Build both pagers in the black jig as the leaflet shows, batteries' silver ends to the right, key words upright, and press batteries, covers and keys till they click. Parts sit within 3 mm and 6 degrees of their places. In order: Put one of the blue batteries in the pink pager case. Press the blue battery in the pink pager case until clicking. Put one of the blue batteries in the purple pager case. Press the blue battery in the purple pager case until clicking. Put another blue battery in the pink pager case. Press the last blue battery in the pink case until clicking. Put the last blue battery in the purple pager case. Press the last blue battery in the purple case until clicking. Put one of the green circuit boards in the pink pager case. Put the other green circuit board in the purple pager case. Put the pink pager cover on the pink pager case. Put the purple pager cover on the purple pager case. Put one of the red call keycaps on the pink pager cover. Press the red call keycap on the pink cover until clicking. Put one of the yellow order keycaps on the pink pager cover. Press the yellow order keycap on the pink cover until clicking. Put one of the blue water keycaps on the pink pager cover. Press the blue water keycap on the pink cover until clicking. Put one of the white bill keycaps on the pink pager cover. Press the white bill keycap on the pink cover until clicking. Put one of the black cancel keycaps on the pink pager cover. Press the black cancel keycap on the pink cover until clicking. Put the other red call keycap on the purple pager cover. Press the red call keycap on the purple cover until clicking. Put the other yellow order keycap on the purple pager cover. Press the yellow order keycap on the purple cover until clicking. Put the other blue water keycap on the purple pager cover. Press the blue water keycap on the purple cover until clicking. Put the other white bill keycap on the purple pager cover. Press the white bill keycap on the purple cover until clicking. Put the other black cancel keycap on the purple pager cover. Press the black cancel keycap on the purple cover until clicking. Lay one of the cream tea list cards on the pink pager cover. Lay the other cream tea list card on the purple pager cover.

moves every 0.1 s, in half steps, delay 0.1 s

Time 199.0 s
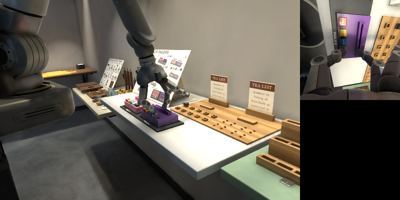C517 R500568442516598509586482548027t500477673i530624658m500527678r470624657e451420394

R510466507t500487507
R505434505t500490504m500501500e447474482
R516432520t500502499e467482487
R541466551500500500500t500507496e526508505
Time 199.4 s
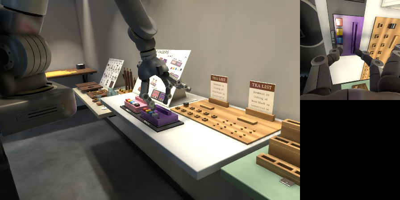C517 R502560444517598509586480548036t500464680i530624658m500524679r470624658e444417391

R564498578t500508496
R568512585499500504500
R565514581497500505500
R567516581497500505500
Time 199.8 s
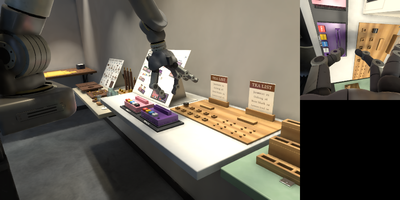C517 R513557458516598509586482548031t500471677i530624658m500526678r470624658e455423395

R566520579497500503500
R561522576499500502500e565560546
R552530566499500502500e558560542
R541542551e548556538
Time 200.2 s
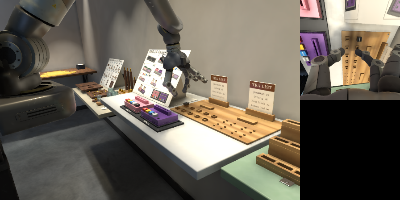C517 R527561475512599506587487548030t500472676i530624658m500526678r470624658e472436405

R526550534500500500500
R513552515
R502548501
R499540498
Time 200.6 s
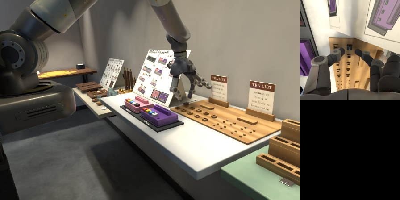C517 R534571483510599505587489548030t500472676i530624658m500526678r470624658e480447413

R499526498
R500512500
hold
hold
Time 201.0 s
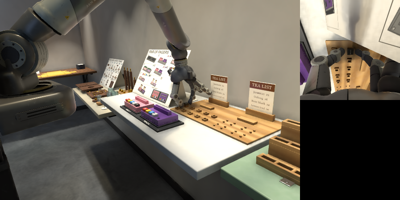C517 R534577483511599506587488548030t500472676i530624658m500526678r470624658e482449414

Rt500506500m500494500
R500502500
Rm500494500
Rt500505500m500494500
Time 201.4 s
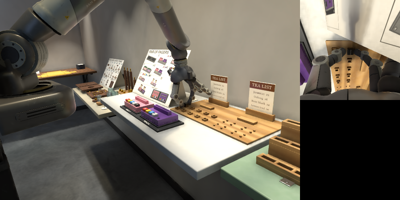C517 R534577483511599506587488548022t500476676i530624658m500521679r470624658e482449414

Rt500505500m500498500
Rt500505500m500499499
Rt500502499m500495498
Rt500504498i500498501m500490496r500498502
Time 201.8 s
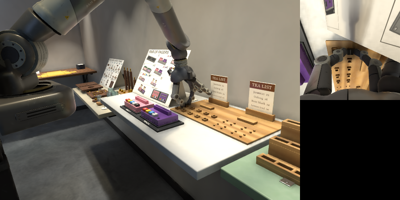C517 R534577483511599506587488548017t500480676i530624658m500521679r470624658e482449414

Rt500506497i500493506m500486495r500493506
Ri500490508r500490508
R498488499i500492506m500488496r500491507
R497466497i500494504r500492506
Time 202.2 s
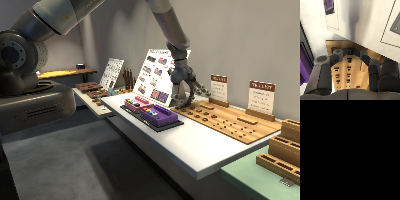C517 R534577483511599506587488548015t500480676i530614666m500518678r470617664e482449414

R489446491i500497502r500492505
R477438479r500492505
R463440465i500502499r500492505
R449444452m500489497r500492505e449442454
